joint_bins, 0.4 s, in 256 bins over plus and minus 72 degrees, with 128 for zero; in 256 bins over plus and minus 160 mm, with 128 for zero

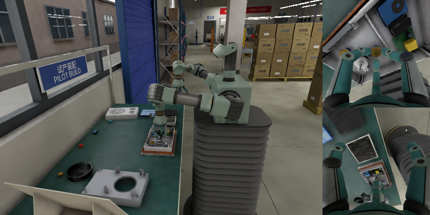R joints 101 75 -80 133 -120 128 65, 325 -343 1044, 1 0 -100, -63 78 0, 142, tips 0 -82 147, 71 41 146, -71 41 146. L joints 102 0 -119 97 -100 72 -24, 432 -54 874, 0 0 -100, -9 -100 0, 30, tips 0 23 147, 19 -11 147, -20 -11 147. Torso joints 359. Base. Camera 257 1143 1545, 13 -92 -36, -99 -12 -3

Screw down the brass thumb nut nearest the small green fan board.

128 128 128 128 128 128 128 255 128 128 128 128 128 128 128 128 128 126 129 129 128 125 130 163 54 128 128 128 128 128 128 128 128 128 128 128 128 128
